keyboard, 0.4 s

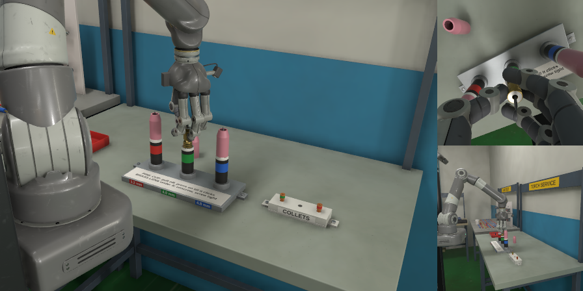R -68 421 1026, 0 100 -1, 54 -1 -84, 15, tips 0 -13 173, 30 -2 170, 0 25 179, -30 -2 170. Camera 570, 1 41 91, 100 -3 0

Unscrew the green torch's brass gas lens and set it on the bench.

> a2 s3 q48 x15
